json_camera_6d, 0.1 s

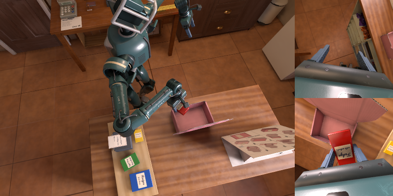R 186 50 944, 28 51 81, -68 70 -21, 54. L 295 -455 1070, 49 48 73, -31 88 -37, 88. Base. Camera 1984, -2 -39 -92
{"right": {"position": [0.186, 0.050, 0.944], "rotation": [0.681, 0.492, -0.542, -0.678, 0.703, -0.215], "gripper": 0.054}, "left": {"position": [0.295, -0.455, 1.070], "rotation": [0.813, 0.043, -0.580, -0.308, 0.878, -0.367], "gripper": 0.088}, "base": [0.000, 0.000, 0.000]}

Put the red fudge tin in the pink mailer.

{"right": {"position": [0.215, 0.081, 0.986], "rotation": [0.485, 0.732, -0.480, -0.863, 0.489, -0.126], "gripper": 0.047}, "left": {"position": [0.295, -0.455, 1.070], "rotation": [0.813, 0.043, -0.581, -0.309, 0.877, -0.367], "gripper": 0.088}, "base": [0.000, 0.000, 0.000]}
